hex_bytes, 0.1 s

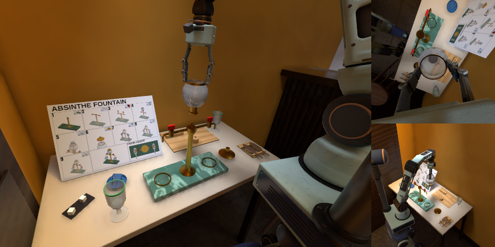R 51 142 669, -1 100 -2, -94 0 33, 79. Base. Camera 535, 3 46 89, 100 -6 0

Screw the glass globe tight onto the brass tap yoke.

9117E578A8088026A37EF800800800
